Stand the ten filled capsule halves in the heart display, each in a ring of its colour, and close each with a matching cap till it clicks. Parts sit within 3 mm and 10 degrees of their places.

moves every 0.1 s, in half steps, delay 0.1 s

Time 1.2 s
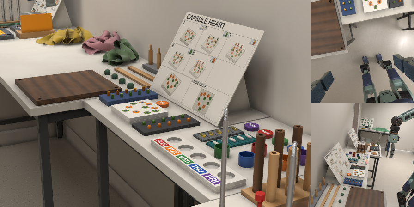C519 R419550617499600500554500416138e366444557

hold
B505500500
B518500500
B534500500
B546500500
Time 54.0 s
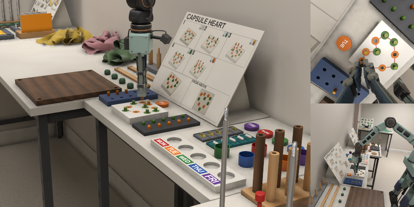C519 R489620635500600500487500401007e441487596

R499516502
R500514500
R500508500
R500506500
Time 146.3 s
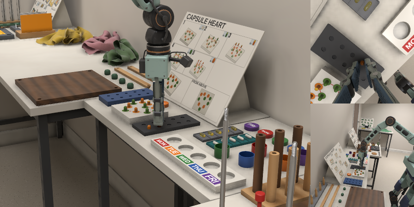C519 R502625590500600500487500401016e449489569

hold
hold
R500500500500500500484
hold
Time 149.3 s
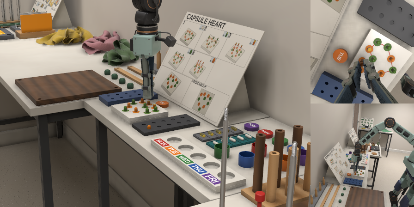C519 R494620630500600500470500405009e442488593

R500508500
R500510500
R500508500
R500506500
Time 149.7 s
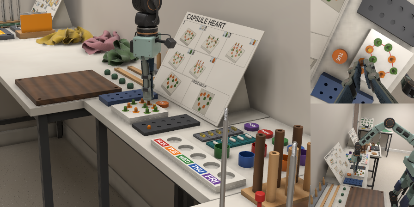C519 R494621630500600500470500405009e443489593

R500504500
hold
hold
hold
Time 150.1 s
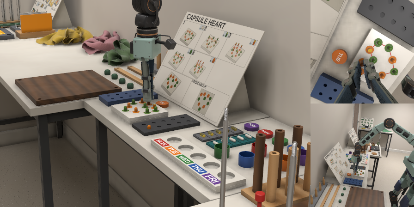C519 R494622630500600500470500405009e443490593

hold
R500506500
R500512500
R500516500
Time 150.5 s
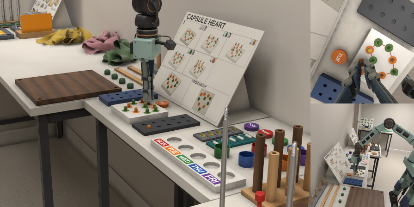C519 R494623630500600500470500405009e443490593

R498514499
R498516499
R498518499
hold
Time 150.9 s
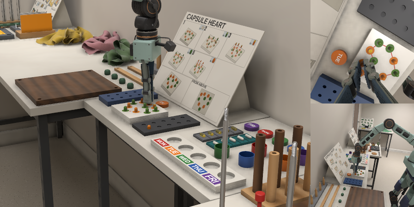C519 R494623630501600501470501405009e443491594

hold
R498510499
R498506499
R498502499
R498500499499500502510
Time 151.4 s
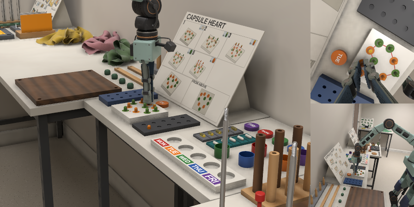C519 R494623630501600500470501405009e443491594

R498500499499500502506
hold
hold
hold
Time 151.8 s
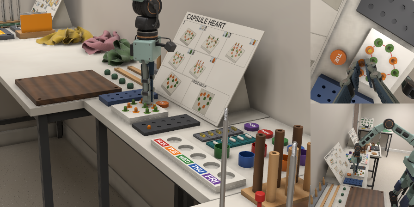C519 R494623630500600500470500405015e443491594

hold
R500494500
R500488500
R501480498
R501478493500496500500
R500482480500490500500
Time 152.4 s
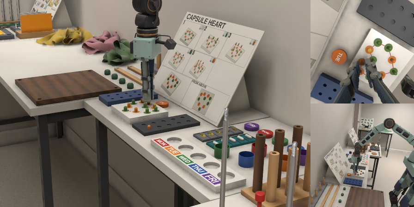C519 R494621630500600500470500405015e443489593

R500488467500482500500
R502494453500472500500
R501500440500466500500
R502500433500464500500
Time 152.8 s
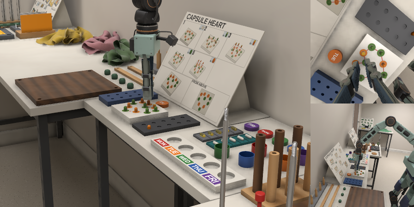C519 R494618623500600500484500401015e443485588

R502500433500462500500
R501502434499464502500
R502500436499464502500
R502500433499462502500
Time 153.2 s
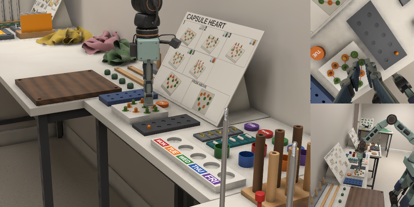C519 R495618609500600500512500401015e444483577

R501500434500462500500
R501502434500464500500
R501504440500468500500e504500447
R501508450499474502500e503504457
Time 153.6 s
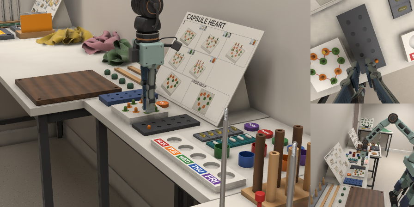C519 R495618595500600501539500408015e444481566

R501510463499480502500e504506470
R500508480500488500500
R500504490498494499500
hold
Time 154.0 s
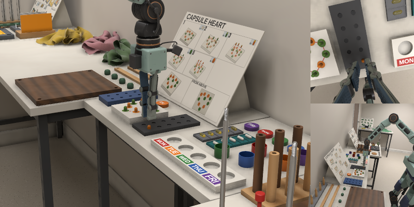C519 R495620586500600501553501415015e445482559

R500500500500500500500
hold
hold
hold
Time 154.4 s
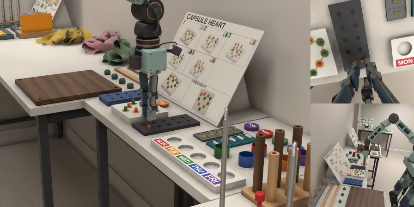C519 R495620586500600500554500416015e445482559

R500510500
R500518500
R500524500
R500524500
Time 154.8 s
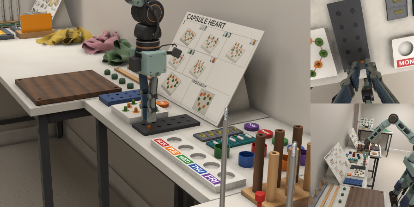C519 R495621586500600500554500416016e446484559

R500522500
R500514500
R500508500
R500504500
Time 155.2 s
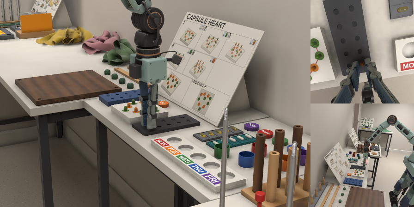C519 R495626586500600500554500416015e448486560

hold
R500502500500500500484
hold
hold
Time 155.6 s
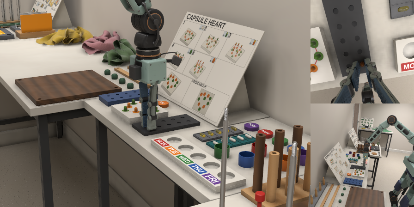C519 R495627586500600500554500416015e448487560

hold
hold
hold
R500492500
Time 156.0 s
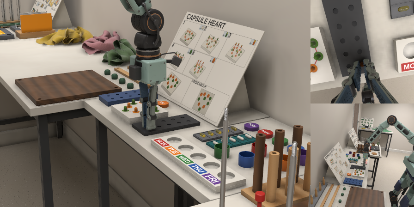C519 R495627586500600500554500416009e448487560

R500484500
R502474501500498500500
R501470506500496500500
R501470518500490500500
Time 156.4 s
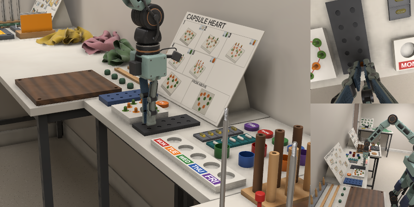C519 R495623586500600500554500416009e447485559

R502476532499482502500
R506486548499474502500
R505494558500468500500
R506500561500466500500
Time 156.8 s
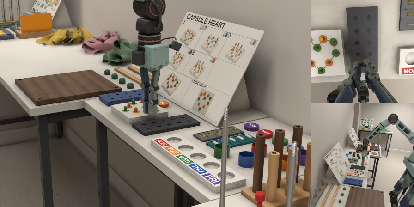C519 R496619593500600500565500424009e446483562

R506500563500466500500
R506500563500464500500
R508500565501464498500
R507502562500466500500
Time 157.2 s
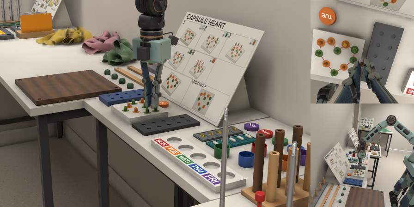C519 R497619608500600500584500446009e448487567

R507502559500468500500
R504504547500472500500
R503502535501480498500e507516508
R502502520501488498500
